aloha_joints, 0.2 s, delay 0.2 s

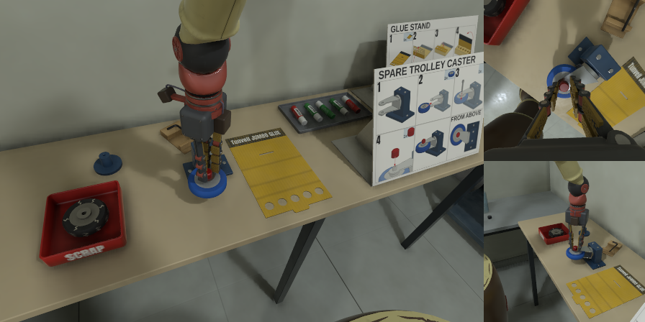R joints -15 23 22 104 0 32 142, 544 141 104, 0 0 -100, 79 -61 0, 25. Torso joints 264. Base. Camera 131 202 562, 66 -23 -72, -26 -96 6
[-0.265, 0.398, 0.375, 1.809, 0.007, 0.553, 2.483, 0.19, 0.264, 0.000, 0.000, 0.000]

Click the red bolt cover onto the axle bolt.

[-0.266, 0.395, 0.375, 1.811, 0.006, 0.556, 2.486, 0.46, 0.263, 0.000, 0.000, 0.000]
